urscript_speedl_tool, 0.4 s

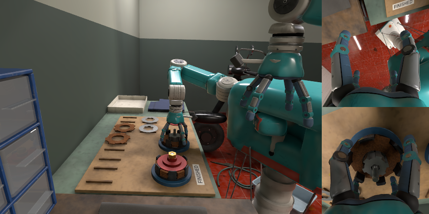R 74 404 811, 0 100 -1, -87 0 -49, 123, tips 0 -68 123, 79 0 121, 0 68 124, -75 0 122. L 251 131 400, 0 100 0, -49 0 87, 126, tips 0 73 123, 73 0 123, 0 -73 123, -73 0 123. Base. Camera 1223, 1 31 95, 100 -2 0

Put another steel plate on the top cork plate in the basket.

speedl(in_tool([-0.029, 0.062, -0.122, 0.00, 0.00, 0.00]), a=5) # right
rq_move(0) # right
set_thumb([0.000, -0.003, 0.000]) # right
set_index([0.036, 0.000, -0.024]) # right
set_middle([0.000, 0.003, 0.000]) # right
set_ring([-0.040, 0.000, -0.023]) # right
speedl(in_tool([0.000, 0.000, 0.000, 0.00, 0.00, 0.00]), a=5) # left
rq_move(0) # left
set_thumb([0.000, 0.000, 0.000]) # left
set_index([0.000, 0.000, 0.000]) # left
set_middle([0.000, 0.000, 0.000]) # left
set_ring([0.000, 0.000, 0.000]) # left
set_base([0.000, 0.000, 0.000])
